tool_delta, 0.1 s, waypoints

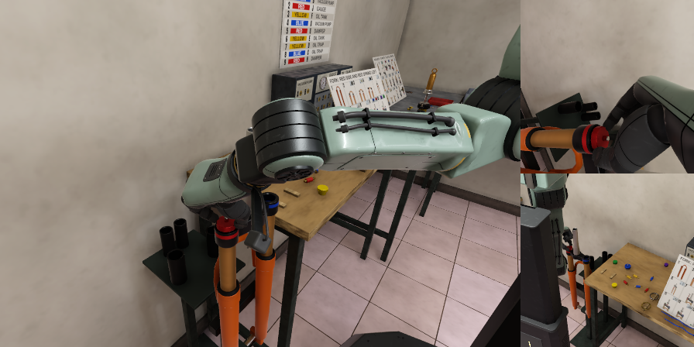R -54 317 405, 15 87 47, -95 0 32, 17, tips 18 30 149, 20 80 150, 8 53 83, -13 49 74. Base. Camera 622, 2 48 88, 100 -3 0

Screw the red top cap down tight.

R500501500530499551486t504517496i503483496m500500495r500501496
